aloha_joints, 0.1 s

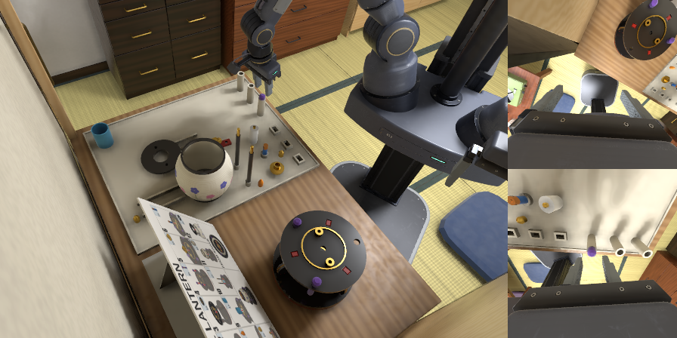R joints 47 18 -5 117 -28 41 -15, 218 -464 120, -20 5 -98, -26 -97 0, 37. L joints -27 20 -5 95 -17 74 28, 430 117 339, 0 0 -100, 0 -100 0, 110. Torso joints 524. Base. Camera 954 -69 861, -51 -28 -81, -55 83 7
[-0.473, 0.357, -0.091, 1.651, -0.304, 1.283, 0.492, 1.00, 0.827, 0.323, -0.092, 2.048, -0.482, 0.718, -0.261, 0.33, 0.524, 0.000, 0.000, 0.000]

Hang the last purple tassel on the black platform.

[-0.472, 0.357, -0.091, 1.651, -0.304, 1.283, 0.492, 1.00, 0.827, 0.367, -0.102, 2.047, -0.495, 0.676, -0.244, 0.33, 0.524, 0.000, 0.000, 0.000]
